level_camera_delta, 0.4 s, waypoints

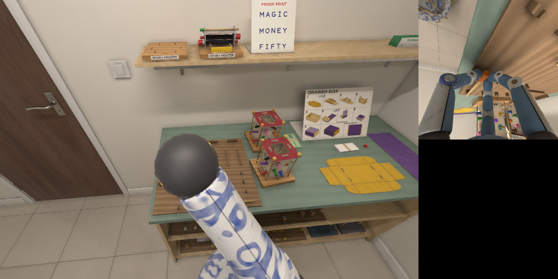R 61 734 391, 34 89 30, -8 -29 95, 6, tips 0 -21 146, 6 3 146, -5 2 145. Base. Head -2 43. Camera 1563, 0 68 73, 100 0 0

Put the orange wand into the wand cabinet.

R523468506504540511494t500507497i489494493m510496493 B500500500 E500500
